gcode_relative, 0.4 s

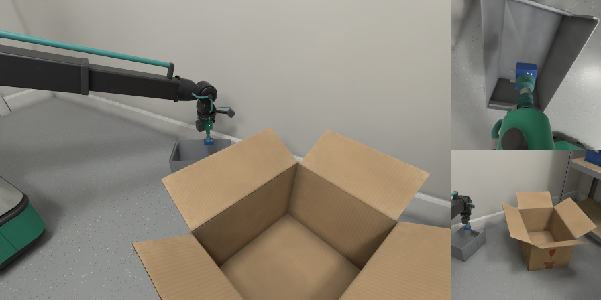R 791 -496 167, 0 0 -100, -56 -83 0, 0. Camera 164 -945 672, 70 41 -59, 50 -86 -1

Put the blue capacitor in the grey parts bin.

G91 G1 X-0.1 Y0.2 Z-53.2
